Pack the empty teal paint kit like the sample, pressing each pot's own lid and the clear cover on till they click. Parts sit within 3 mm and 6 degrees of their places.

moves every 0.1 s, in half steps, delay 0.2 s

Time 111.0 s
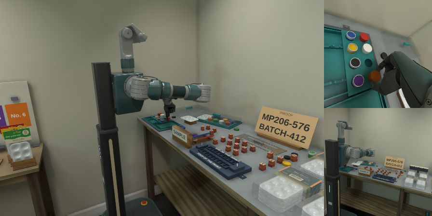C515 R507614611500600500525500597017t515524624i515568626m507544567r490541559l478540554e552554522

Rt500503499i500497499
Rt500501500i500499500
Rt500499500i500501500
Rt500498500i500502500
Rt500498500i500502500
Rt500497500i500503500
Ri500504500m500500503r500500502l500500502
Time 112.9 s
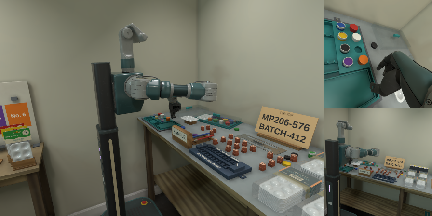C515 R519607593499600500533500594024t515520624i515574626m506543574r490540566l479539559e557548501

R547506420500510500500
R539512432500508500500
R527520453498506499500
R514518476498504499500
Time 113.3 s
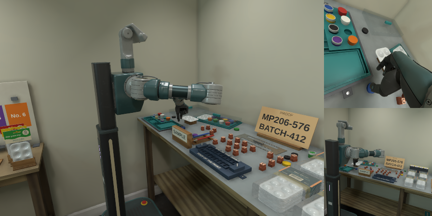C515 R529608577499600500539500592024t515520624i515574626m506543574r490540566l479539559e555548480

R504510491
hold
hold
hold
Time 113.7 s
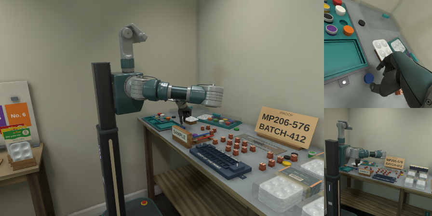C515 R531611574499600499541501591024t515520624i515574626m506543574r490540566l479539559e554548476

R497524501
R497546501
R497552501
R497540501501500498500
R497522501
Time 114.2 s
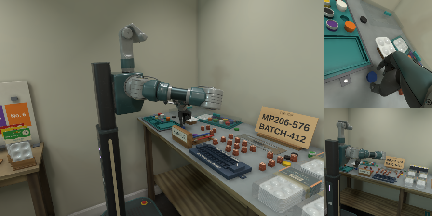C515 R531618574499600499541501591024t515520624i515574626m506543574r490540566l479539559e554553476

R497508501
Re501494503
hold
hold
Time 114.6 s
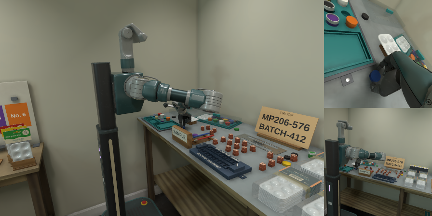C515 R531620574500600500541500591024t515520624i515574626m506543574r490540566l479539559e554554476

Rt500502500i500497500
Rt500505500i500494500
hold
Rt500504500i500493500
Rt500504500i500493499
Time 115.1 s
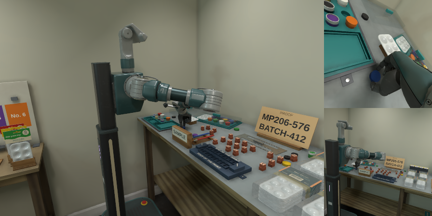C515 R531620574500600500541500591019t515524624i515572626m506543574r490540566l479539559e554554477

hold
Rt500503499i501493498r500500499
Rt500505499i501492499m500500497r500500497l501501498
R498498499
